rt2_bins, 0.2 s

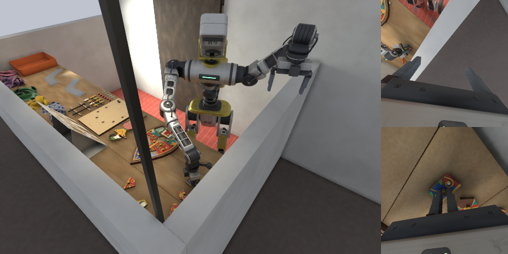R 540 -8 28, 0 0 -100, 89 45 0, 11. L 377 339 539, 0 0 -100, 0 100 0, 110. Base. Camera 1148 121 960, -73 -16 -66, -21 98 -1

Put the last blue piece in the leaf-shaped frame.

0 128 128 137 128 128 128 254 128 128 128 128 128 128 0 128 128 128
